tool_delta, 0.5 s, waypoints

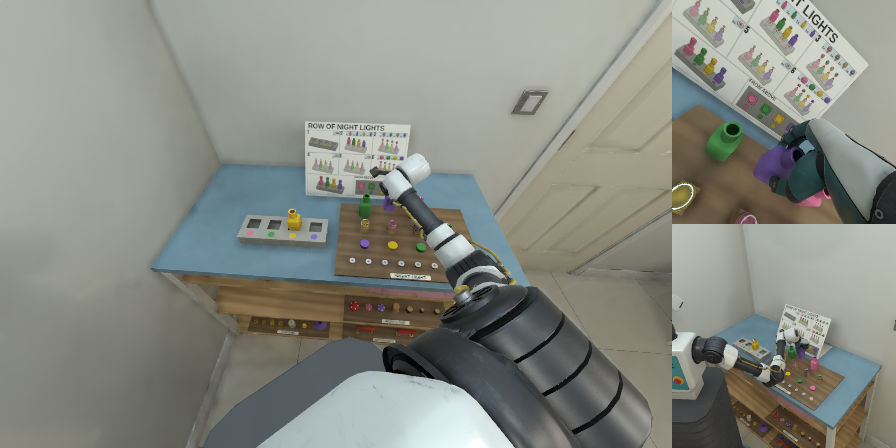R 205 566 622, 0 100 0, 8 0 100, 38, tips 15 21 124, 24 73 125, 6 73 125, -10 41 58, -21 41 52. Base. Head -32 49. Camera 680, 0 76 65, 100 0 0

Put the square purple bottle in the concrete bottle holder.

R586427470500500500485t502528492i499485497m500486496r499501498l500501498 B500500500
